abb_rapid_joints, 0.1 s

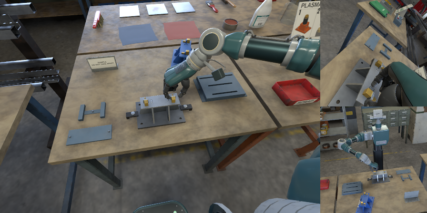R joints 100 58 -108 105 123 -55 -56, 479 -131 119, 0 -1 -100, 1 100 -1, 17, tips 15 25 124, 15 69 125, 6 44 74, -10 40 66, -21 39 59. Torso joints 724. Base. Head -10 54. Camera 125 -17 556, 58 -10 -81, -17 -99 0
MoveAbsJ [100.1,57.8,-107.8,104.6,122.6,-55.3,-55.7], vmax, fine, tool0;
g_MoveTo 17.0;
Set_thumb [14.7,24.5,123.8];
Set_index [15.0,69.4,125.2];
Set_middle [6.1,43.6,74.0];
Set_ring [-9.8,40.0,65.7];
Set_little [-21.1,38.8,59.2];
Set_torso [723.8];
Set_base [0.0,0.0,0.0];
Set_head [-9.7,53.9];

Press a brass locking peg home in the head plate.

MoveAbsJ [98.5,57.5,-108.0,104.2,122.0,-54.2,-56.4], vmax, fine, tool0;
g_MoveTo 16.3;
Set_thumb [14.5,25.0,123.7];
Set_index [14.8,68.8,125.1];
Set_middle [5.8,43.3,73.4];
Set_ring [-9.8,40.0,65.9];
Set_little [-20.7,38.8,59.2];
Set_head [-9.6,53.9];
